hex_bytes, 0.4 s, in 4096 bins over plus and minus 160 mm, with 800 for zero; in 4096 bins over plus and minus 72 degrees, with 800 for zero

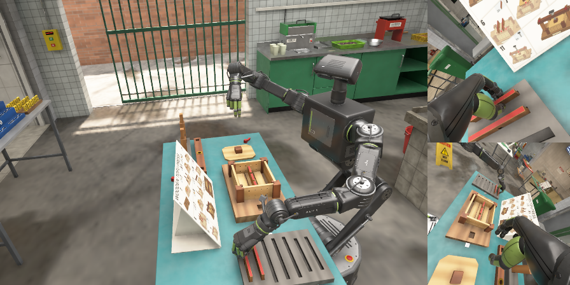R 90 596 1351, 0 100 0, -13 0 -99, 46, tips 15 16 124, 24 77 125, 6 77 125, -10 40 66, -21 39 59. L 60 864 701, -1 100 0, 99 1 12, 5, tips 15 -35 124, 24 -56 125, 6 -56 125, -10 -41 64, -21 -39 58. Base. Camera 903, -3 49 87, 100 6 0

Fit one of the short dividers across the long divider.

80080080080080080084D80080080080080080080080080080080080080080080080D8026FB7FE80080FFFF80180480D7FC8117FF8088117FC8018017CF8078007E0800800800
